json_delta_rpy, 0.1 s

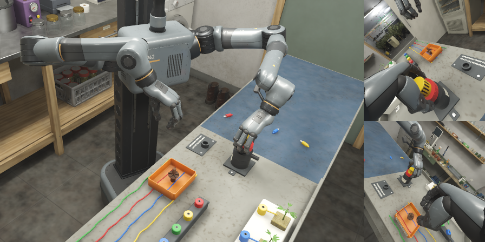R 495 -200 234, 0 0 -100, 71 70 0, 26, tips 17 26 124, 25 68 125, 6 68 124, -15 69 121. L 589 79 105, 0 1 -100, -20 98 1, 51, tips 16 -12 124, 27 -80 125, 6 -79 125, -15 -72 121. Base. Camera 1234 -653 887, -65 46 -60, 51 86 10

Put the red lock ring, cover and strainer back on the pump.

{"left": {"position": {"x": 0.4, "y": 0.2, "z": -0.1}, "rotation": {"roll": -0.2, "pitch": -0.1, "yaw": -12.0}, "grip": 0.38}}
